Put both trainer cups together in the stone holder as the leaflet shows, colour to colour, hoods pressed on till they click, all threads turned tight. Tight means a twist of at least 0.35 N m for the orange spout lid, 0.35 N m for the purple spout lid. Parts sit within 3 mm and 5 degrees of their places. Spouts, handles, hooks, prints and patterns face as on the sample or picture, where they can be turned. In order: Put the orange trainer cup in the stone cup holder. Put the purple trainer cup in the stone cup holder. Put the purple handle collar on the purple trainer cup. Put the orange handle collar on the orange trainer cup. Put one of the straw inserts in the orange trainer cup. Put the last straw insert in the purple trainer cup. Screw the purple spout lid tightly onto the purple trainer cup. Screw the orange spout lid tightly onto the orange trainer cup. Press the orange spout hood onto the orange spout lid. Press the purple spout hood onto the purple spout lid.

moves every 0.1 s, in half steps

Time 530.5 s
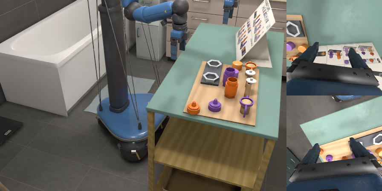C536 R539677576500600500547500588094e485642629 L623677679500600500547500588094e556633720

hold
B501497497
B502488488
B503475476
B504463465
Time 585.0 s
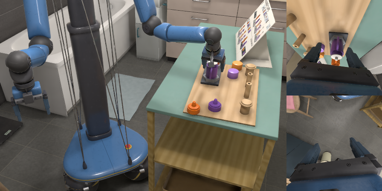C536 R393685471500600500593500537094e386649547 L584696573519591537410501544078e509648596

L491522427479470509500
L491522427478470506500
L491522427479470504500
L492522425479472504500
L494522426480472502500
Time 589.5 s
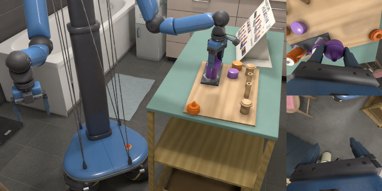C536 R393685471500600500593500537094e386649547 L585690571500600500428500431059e513648602

L510480597500468500500
L510496582502472501500
L507518552502480501500
L503530523502490501500
L501522507501496498500
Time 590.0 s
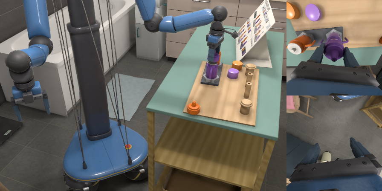C536 R393685471500600500593500537094e386649547 L587692590500600500445500416059e511649608

L500508500501498498500
hold
hold
hold
hold
L500504500
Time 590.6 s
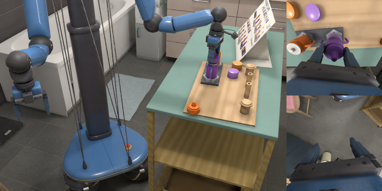C536 R393685471500600500593500537094e386649547 L587692590500600500446500416059e510649608

L500510500
L500518500
L499524502
L499524502
L500520500
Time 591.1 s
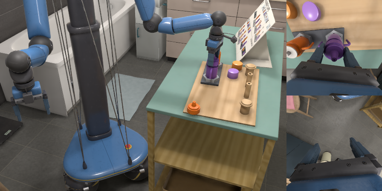C536 R393685471500600500593500537094e386649547 L587698590500600500446500416059e510649608

hold
L500504500
hold
hold
L500504500500540500500
L500504500500580500500
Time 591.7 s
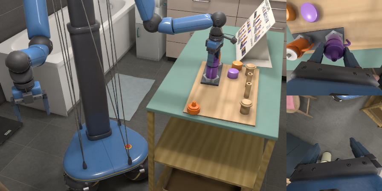C536 R393685471500600500593500537094e386649547 L587698590500600500442500418059e510649608

L500504500500600500500
L500504500500606500500
L500504500500610500500
L500504500500610500500
L500504500500610500500
